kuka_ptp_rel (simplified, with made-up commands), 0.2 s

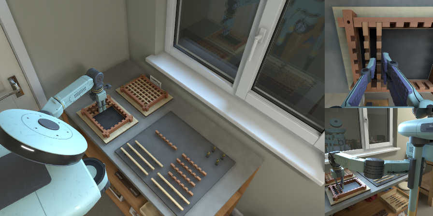R joints -105 102 90 86 78 90 11, 499 500 56, 0 0 -100, 13 -99 0, 15. Torso joints 619. Base. Camera 141 -542 1250, 41 52 -75, 81 -58 4

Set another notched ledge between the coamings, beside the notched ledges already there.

PTP_REL {A1 0.11, A2 1.22, A3 -1.09, A4 0.47, A5 -1.16, A6 1.07, A7 -0.33}
